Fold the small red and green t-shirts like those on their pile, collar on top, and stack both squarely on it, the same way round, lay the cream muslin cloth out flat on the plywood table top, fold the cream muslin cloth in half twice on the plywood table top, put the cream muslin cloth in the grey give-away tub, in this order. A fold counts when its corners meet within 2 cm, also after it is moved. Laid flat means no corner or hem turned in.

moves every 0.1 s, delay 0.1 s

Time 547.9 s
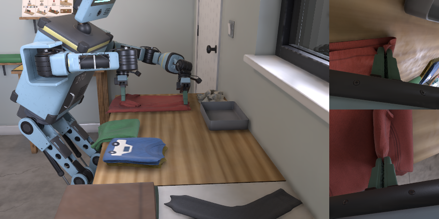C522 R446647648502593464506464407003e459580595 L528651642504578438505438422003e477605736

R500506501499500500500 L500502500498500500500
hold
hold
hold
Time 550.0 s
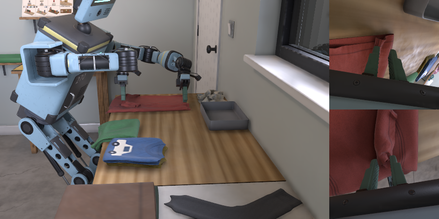C522 R446644650501596473506473404023e459579590 L528646648504577436505436423018e475602742

R502490499505500500500 L497491513509500500500
R503491495505501501500 L496491513511500501500
R504492492505500501500 L495492514511500501500
R506492490505500500500 L494492515510501501500
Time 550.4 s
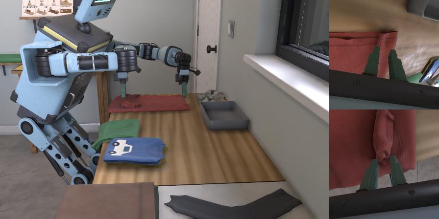C522 R447640649501598480506480402023e459577584 L526642653503584446506446416018e476597743

R508492489505500500500 L493491516510500501500
R508491487505500500500 L491491516511500501500
R508492486505500501500 L492491515510500501500
R505495491 L495494509506500500500
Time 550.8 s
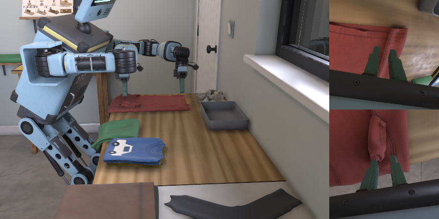C522 R450636644501599488506487401023e458577573 L523638660502591459506459409018e476592745

R502499497501500500500
hold
hold
hold
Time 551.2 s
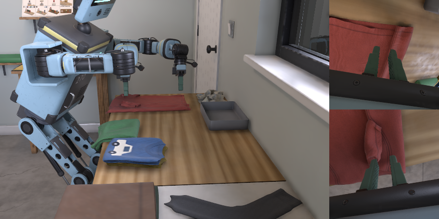C522 R451636642500599489506489401023e458577572 L522637662502593462506462408018e476591745

hold
hold
L500500499
hold
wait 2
